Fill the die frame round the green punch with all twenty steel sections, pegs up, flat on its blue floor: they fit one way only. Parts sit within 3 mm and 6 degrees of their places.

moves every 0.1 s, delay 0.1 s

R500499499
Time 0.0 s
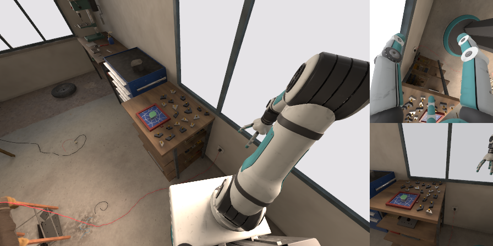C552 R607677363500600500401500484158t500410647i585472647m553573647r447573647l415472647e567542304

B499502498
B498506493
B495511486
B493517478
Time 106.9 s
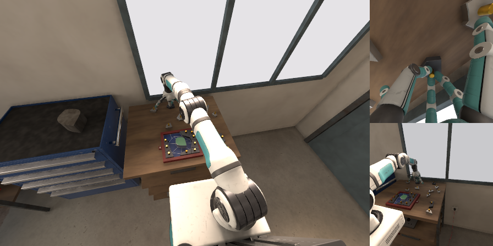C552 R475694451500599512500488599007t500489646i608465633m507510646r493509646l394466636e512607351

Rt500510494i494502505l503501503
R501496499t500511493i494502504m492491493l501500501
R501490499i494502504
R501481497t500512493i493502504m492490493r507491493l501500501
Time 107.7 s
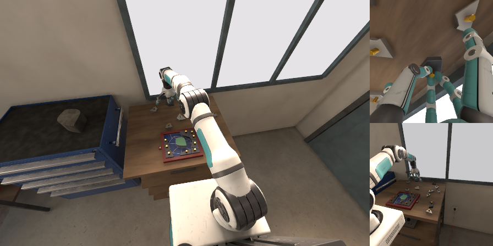C552 R475682446500599512505488599006t500489646i593470643m507510646r493508646l401468641e512595348

R501488455499514500500
R501493446499517500500
R501496440499519500500
R501497436498520501500
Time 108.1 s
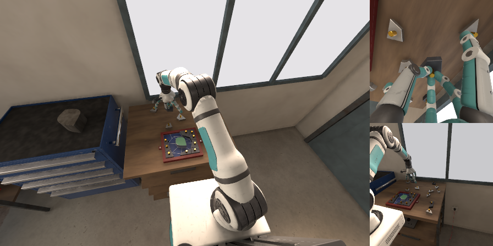C552 R475679426503599511528489595006t500489646i590471645m507510646r493509646l402468641e513573338

R501497434498520501500
R501498434498521500500
R501498435498521500500t500515490m490487490
R501498439498519501500
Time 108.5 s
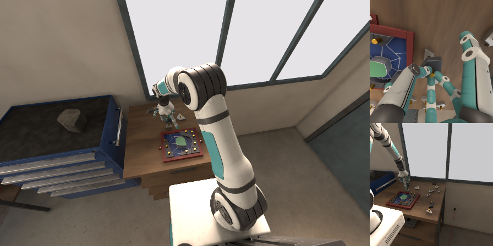C552 R475678398505600508556491582006t500489646i590471645m507510646r493509646l402468641e514557324

R501500447498517501500
R501506460499513500500
R501510474499508500500
R501511488
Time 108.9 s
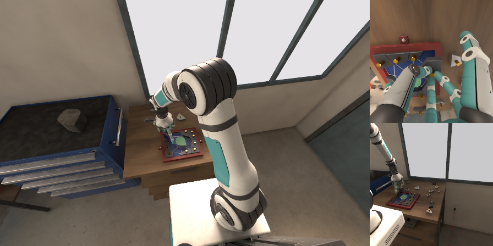C552 R475680378506600506573492568006t500489646i590471645m507510646r493508646l402468641e515549313

R501509496499501500500
hold
R501499499
hold
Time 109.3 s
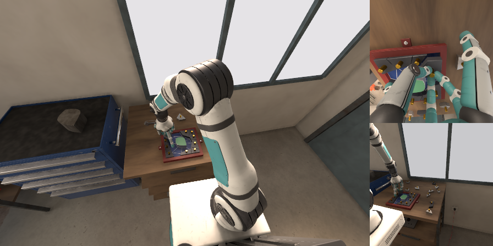C552 R475684376506600504574493566006t500489646i590471645m507510646r493508646l402468641e514550314

hold
R501498499500499500500
R501499499501496500500
R501501499502494500500
R501503499m489487490r511490491
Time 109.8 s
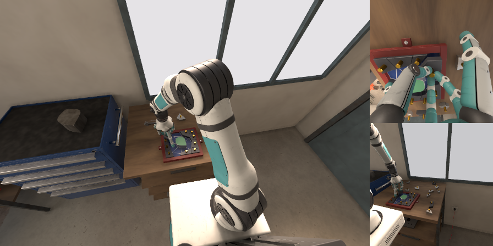C552 R475684376506600505573492568006t500489646i590471645m507510646r493508646l402468641e514550314

R501503499
R501503499
R502503499
R502504499
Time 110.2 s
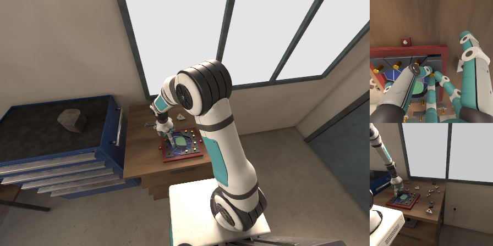C552 R475686376506600506570492570006t500489646i590471645m507510646r494509646l402468641e513550314

R501504499
R499503500
R498502500
R499503500
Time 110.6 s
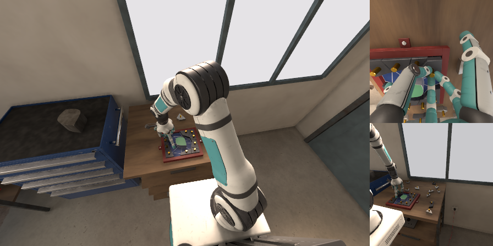C552 R475689376506600506571492570006t500489646i590471645m507510646r494509646l402468641e512552315

R501504500
R501502499
R501499499
hold
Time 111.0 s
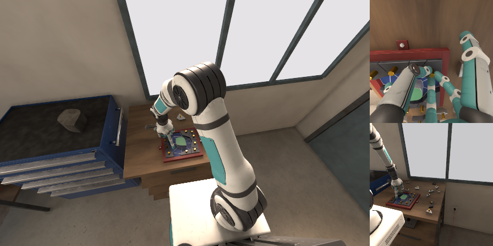C552 R474691376506600506571492570006t500489646i590471645m507510646r494509646l402468641e511553317

hold
R502500499t500510494m492491493r508493494
Rt500503498m498497498r502498498l499500500
Rt500499500m500501500r500501500
Rm500501500r500501500
Rm500501500r500501500
Rt500499500m500501500r499501500l501500501
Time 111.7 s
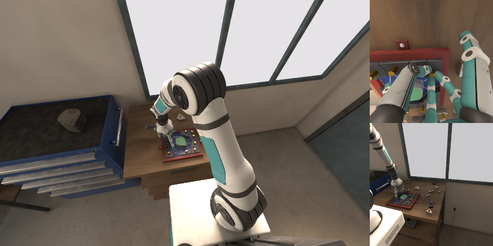C552 R474691376506600506571492570010t500487646i590471645m508511647r493510646l401468641e511553317

Rt500498500m501501500r498502500
Rt500498499m501501499l501500501
Rr499501500
Rt500499500i510497494r499501500l493498495
Rt500499501i513496492l494498496
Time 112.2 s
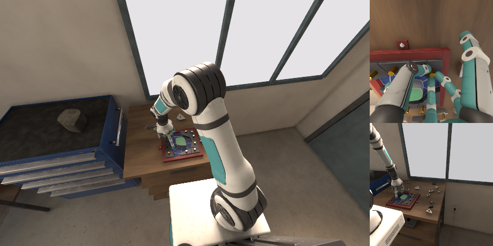C552 R474691376506600506571492570014t500485645i590471645m509512646r491512646l402468642e511553317

Ri513496492l490497492
R500497500i512496491r500501501l494498495
R501491500i510497492l494498495
R501484502i508497494l494498494
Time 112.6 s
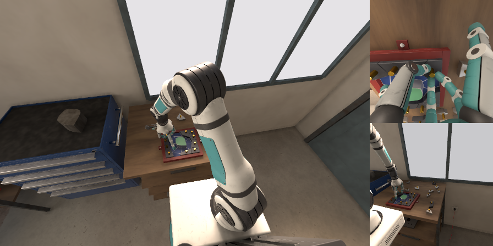C552 R474691376506600506571492570015t500484646i604466636m509513646r491512646l394465635e511553317

R502480510499501501500
R501480522498503502500i503499498
R502487536497505502500
R502495545497506503500l499500499
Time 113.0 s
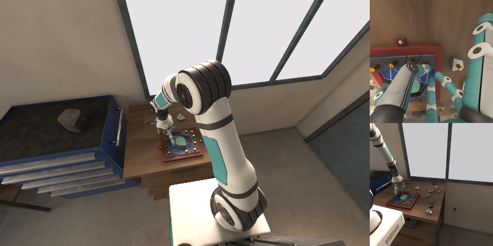C552 R474684381504600505572493569015t500484646i612463630m509513646r491513647l389464630e514551317

R503500542497506503500
R503501532498504503500
R502504518499502502500
R501505507
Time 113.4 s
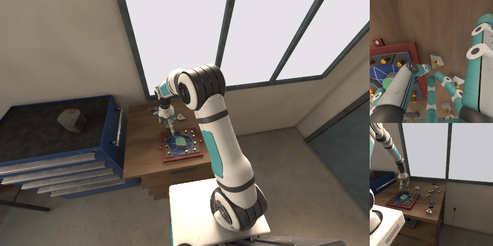C552 R475683398501600500577500563015t500484646i612464630m509513646r491513647l388464629e514559326

R500504501501501500500
R501500500
R501499499500500500500
hold
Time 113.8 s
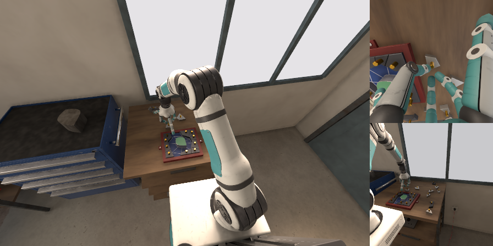C552 R475685400500600500578500562015t500484646i612464630m509513646r491513647l388464629e514561328

hold
R501506500t500498500m501502500r499502499
R501512500
R501516500m501502501
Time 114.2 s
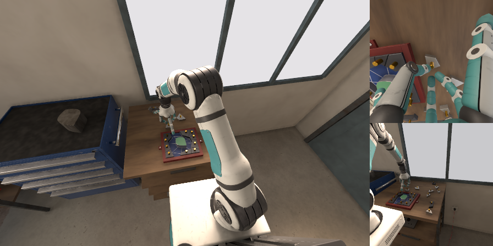C552 R475686400500600500578500562016t500484646i612464630m509513646r491513647l388464629e513562329

R501515499
R502511499
R501506499
R501502499
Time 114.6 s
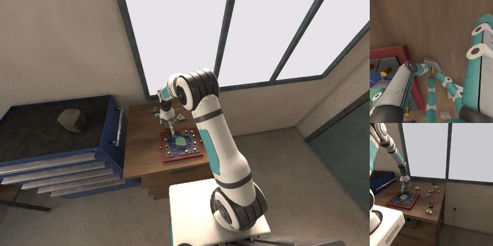C552 R475693400500600499578500562020t500482646i612464630m511515647r490515646l388464629e512565331

hold
hold
hold
Rt500503500m498496499r501498500
Rt500505500m497495499r502497500
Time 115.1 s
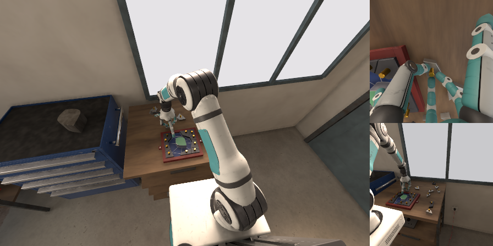C552 R475693400500600500578500562020t500483646i612464630m511515647r490515646l388464629e512565331

hold
Rt500505500m497496500r502496500
Rt500505500m497497500r502496500
Rt500499500m500501500r502496500
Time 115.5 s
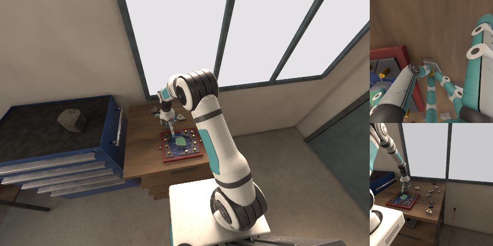C552 R475693400500600500578500562010t500488647i612464630m508510647r492511646l388464629e512565331

Rt500499499r503496500
Rt500505497m497496497r502498498
Rt500512495i498500501m494492496r504495496l502500502
Rt500511495i494502505m494492496r504495495l504501504
Rt500511494i493502506m494492495r505493495l506502505
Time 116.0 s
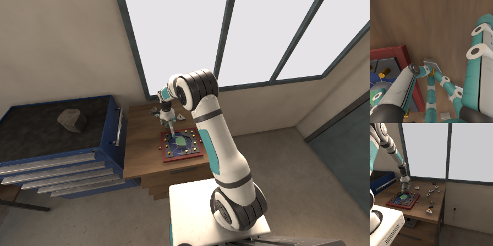C552 R475693400500600500578500562008t500489647i611464631m507510646r493509647l388464629e512565331

Rt500511494i495502504m494491494r506492494l506502505
R501495499i497501502m493490494l506502505
R501487499i497501502l506502505
R503478497501498501500t500513492i496501502m493490493r507492494l506502504
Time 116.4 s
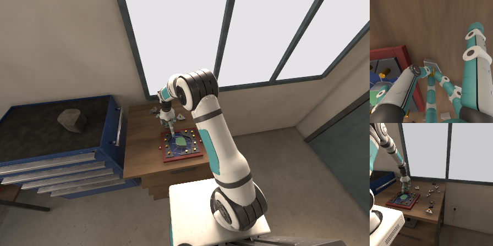C552 R475693400500600500578500562007t500489647i602467638m507510647r493509646l394465635e512565331

R507470494501495501500t500514491i496502503m492489492r507491493l506502504
R514468486500489500500t500515491i495502503m491488491r508491493l506502504
R522473476499480499500t500515491i495502503r508490493l507502504
R531483467499471499500i497501501l507502504
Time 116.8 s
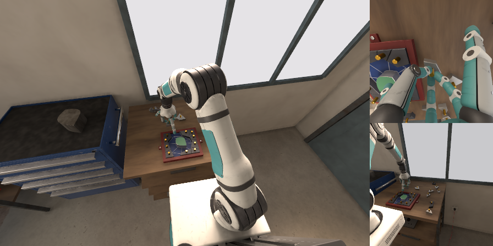C552 R477682397500600500572500569007t500490646i597469641m506510647r493509646l402468640e516557325

R537492460500465500500i497501501r508491493l506502503
R540497456500461500500i497501501m491487491l505502502
R542498455500460500500i496501502
R540499457499462499500
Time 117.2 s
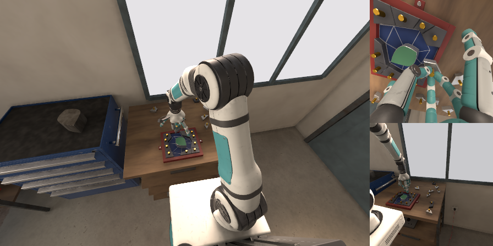C552 R492678381500600501530500595007t500490646i593470643m506510647r493509646l409470644e524546313

R537500460499465499500
R530503468500471499500
R521509477500480500500
R512512487499488500500
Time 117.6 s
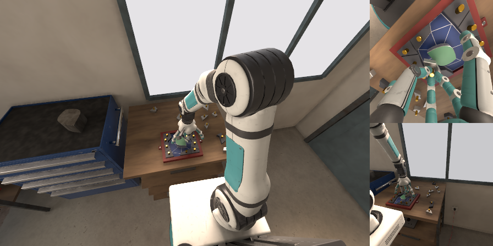C552 R507679365500600501479499598007t500490646i590471645m506510647r493509646l411471645e532539303

R506512494
R502508499500499499500
hold
hold
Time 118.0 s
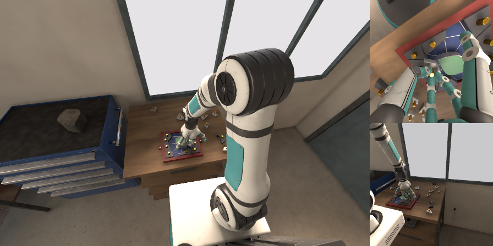C552 R511684361500600500468500595007t500490646i590471645m506510647r493509646l411471645e532540304

hold
R501498499500499501500
R499498499499497503500t499515491i499500500m491487490r508492494
R499499499499496504500
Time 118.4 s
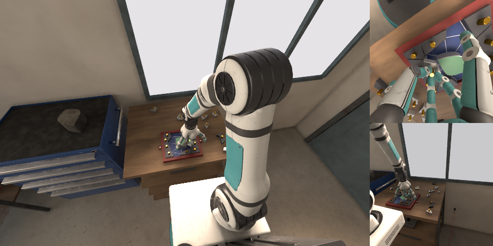C552 R510684361500600500467500595007t500490646i590471645m506510647r493509646l411471645e532540305

R500500499
R501502499
R501503498
R501504499
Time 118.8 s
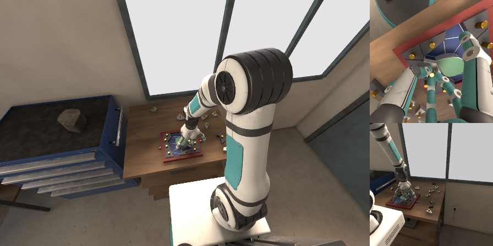C552 R510685361497600499464500593007t500490646i589471645m506510647r493509646l411471645e532540305

R501504499
R501503499
R501503499
R501503499500500500500
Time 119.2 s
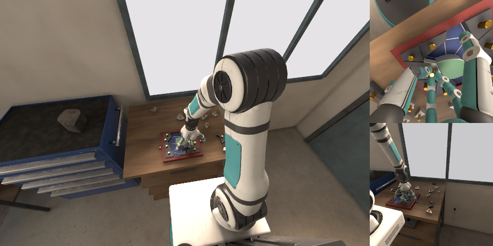C552 R510687361497600499464500593007t500490646i589471645m506510647r493509646l411471645e531541307

R502503499t499515491m490486490r508493494
R502504499t499515491
R502504499t499515491
R501503499t499515490
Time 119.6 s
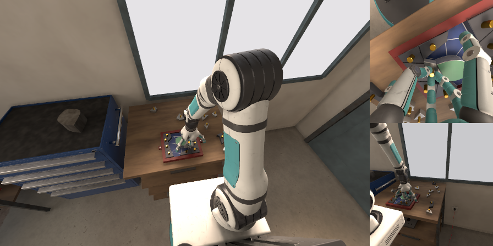C552 R510689361497600499464500593007t500490646i589471645m506510647r493509646l411471645e531542309

Rt499515490
Rt499515490
Rt499515491r505490494
Rt499514491m489486489r504490494
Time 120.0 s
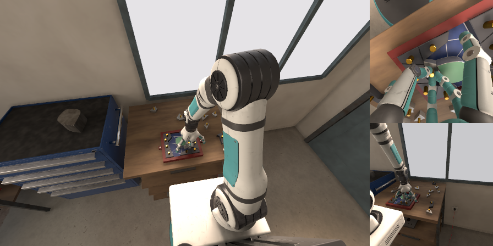C552 R510690361497600499464500593007t500490646i589471645m507510647r495511646l411471645e531542310

R502500500t499508496m494492495r503494497
Rt500501500m499499500r501500500
Rt500499500m500501500r500501500
hold
R501500499t500500499m500501499r500501499
Rt500499499
Rt500497499i503499499m501502499r499502500l497499499
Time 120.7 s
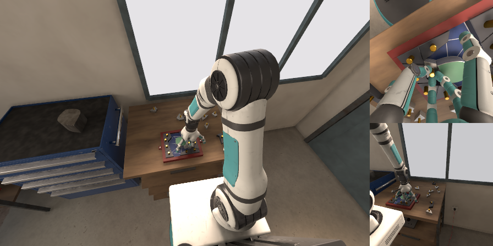C552 R510691361497600499464500593011t500488647i589471645m508512647r494512647l411471645e530542310

Rt500496499r499501500
Rt500498500i507498496l493498496
Rt500499501i513496492r499500500l488496493
Ri515495491r498500500l484495490
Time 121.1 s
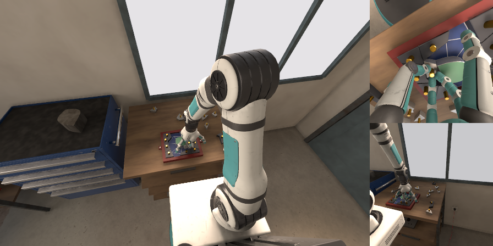C552 R510691361497600499464500593015t500485646i592470644m509513646r493514646l408470643e530542310

Ri514495490l486496491
R501496499i509497492l490497492
R502491499t500499500i506498495r499500500
R505485500500501500500
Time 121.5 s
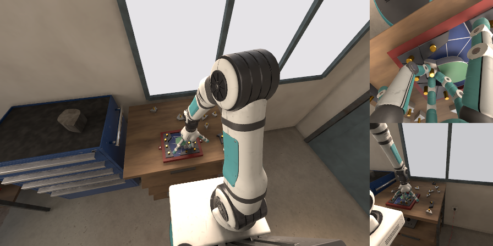C552 R510690361497600499464500593016t500485647i608464633m509513646r491514646l390464632e531542309

R512481502500504500500i502500498l496499496
R522483505500509500500l497499498
R534491507500514499500i501500499
R544497510500518499500i502499498l497499497
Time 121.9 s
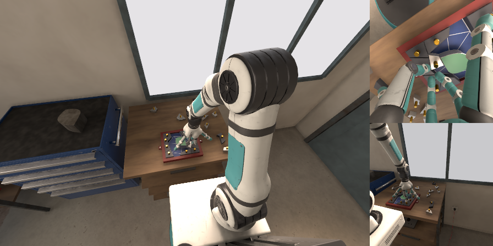C552 R515683363497600499471500596017t500484647i610464631m509513646r490513646l390464632e534539304

R552499512500521499500l498499498
R556499513500523499500i503499497
R558499513500523499500
R556499514500523498500i503499497
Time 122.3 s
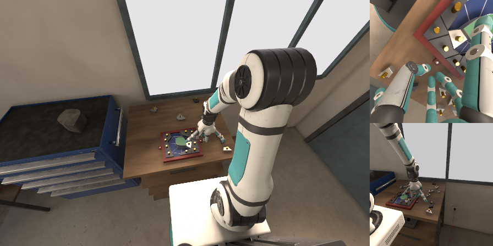C552 R536683368498600500501500600017t500484647i610464631m509513646r490513646l387463629e542539306

R553500513500522498500m500499500
R546500511500519498500
R536501508500515498500
R524502505500510499500
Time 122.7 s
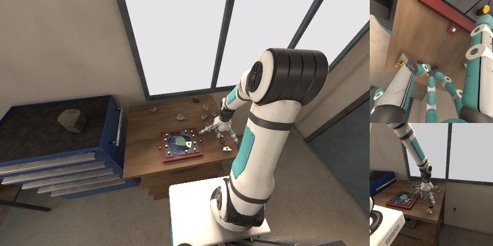C552 R558683373499600500532501595017t500484647i611464631m509513646r490513646l387463629e550541310

R512505502
R505505500500502499500
hold
R500500499
